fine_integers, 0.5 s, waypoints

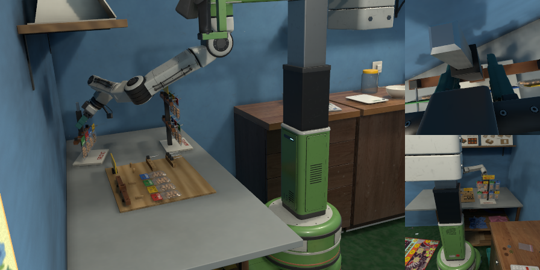R 907 -412 983, 67 -19 -72, -27 -96 0, 42. Base. Camera 899 1550 1459, -29 -91 -29, -95 31 -6
90727,-41235,98253,27974,-3829,11251,4197,0,0,0

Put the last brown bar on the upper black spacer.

85273,-39657,101234,27852,-3084,11866,4197,-5,1,1
